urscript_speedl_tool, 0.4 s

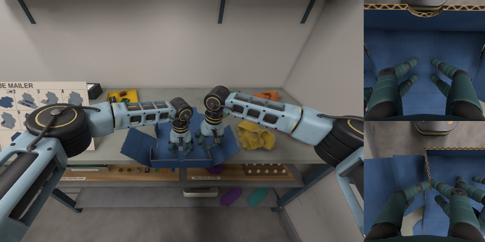R 111 447 371, 0 100 -1, -100 0 -2, 0, tips 19 4 125, 19 18 132, -19 30 131, -19 -29 131. L -5 491 377, 0 100 1, -100 0 -1, 24, tips 19 20 131, 19 -20 131, -19 -21 131, -19 21 131. Base. Camera 1329, 0 65 76, 100 0 0

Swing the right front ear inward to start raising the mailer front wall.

speedl(in_tool([0.000, 0.000, 0.000, 0.00, 0.00, 0.00]), a=5) # right
rq_move(174) # right
set_thumb([0.000, -0.065, 0.016]) # right
set_index([0.000, 0.044, 0.006]) # right
set_middle([0.000, 0.000, 0.000]) # right
set_ring([0.000, 0.000, 0.000]) # right
speedl(in_tool([0.000, 0.000, 0.000, 0.00, 0.00, 0.00]), a=5) # left
rq_move(198) # left
set_thumb([0.000, 0.000, 0.000]) # left
set_index([0.000, 0.000, 0.000]) # left
set_middle([0.000, 0.002, 0.001]) # left
set_ring([0.000, -0.002, -0.001]) # left
set_base([0.000, 0.000, 0.000])
